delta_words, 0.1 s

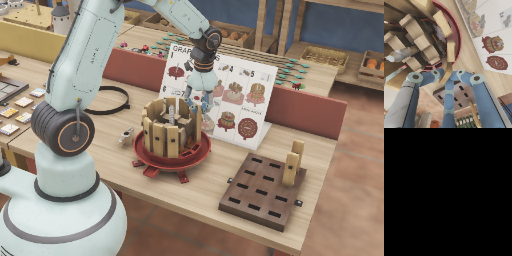R 42 751 1167, -2 100 1, 100 2 5, 8, tips 0 -17 147, 8 7 143, -6 7 143. Base. Camera 946, 1 58 82, 100 -2 0

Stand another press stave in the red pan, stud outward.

R down 10 tipaway 0 close 1t500527484i496482493m503481492 B500500500
